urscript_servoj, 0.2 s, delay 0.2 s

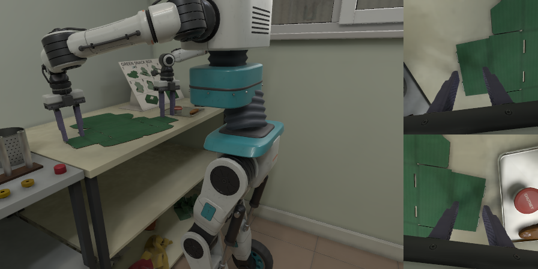R joints 77 43 -97 100 78 -73 73, 450 -185 807, 1 6 -100, -24 -97 -6, 50. L joints 74 36 -86 66 84 -79 16, 562 258 814, -2 -6 -100, -24 -97 6, 50. Torso joints 375. Base. Camera -336 837 1143, 47 -82 -33, -87 -50 -1
servoj([1.3388, 0.7566, -1.6965, 1.7519, 1.3690, -1.2687, 1.2689]) # right
rq_move(155) # right
servoj([1.2902, 0.6231, -1.4995, 1.1516, 1.4579, -1.3819, 0.2783]) # left
rq_move(155) # left
set_torso([0.375])
set_base([0.000, 0.000, 0.0000])

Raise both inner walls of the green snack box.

servoj([1.3326, 0.7430, -1.7327, 1.7280, 1.3597, -1.2273, 1.2673]) # right
servoj([1.2775, 0.6059, -1.5495, 1.1155, 1.4736, -1.3212, 0.2657]) # left
set_torso([0.374])
set_base([0.000, 0.000, -0.0005])
